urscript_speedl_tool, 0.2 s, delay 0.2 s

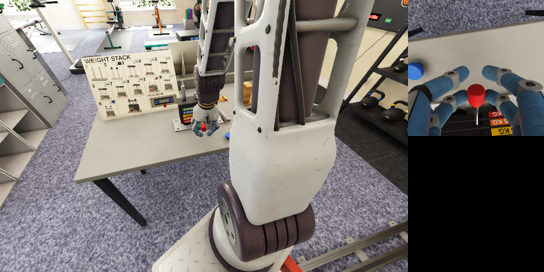R 2 449 466, -5 99 16, -99 -2 -15, 16, tips 18 -16 147, 18 16 146, -18 18 147, -18 -18 147. Base. Head -41 46. Camera 1329, 0 72 69, 100 0 0

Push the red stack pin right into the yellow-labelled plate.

speedl(in_tool([-0.002, 0.000, 0.001, 0.00, 0.01, -0.03]), a=5)
rq_move(224)
set_thumb([0.000, 0.000, 0.000])
set_index([0.000, 0.000, 0.000])
set_middle([0.000, -0.005, -0.003])
set_ring([0.000, 0.006, -0.004])
set_base([0.000, 0.000, 0.00])
set_head([0.00, 0.00])
